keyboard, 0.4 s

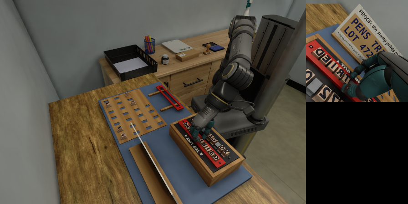R 142 449 347, -1 100 -1, -88 -1 -47, 4, tips 19 23 105, 18 52 105, 5 28 69. Base. Camera 550, -1 65 76, 100 1 0

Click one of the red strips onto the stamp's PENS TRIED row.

> r20 s1 x1 thumb -1 4 -1 index 0 3 1
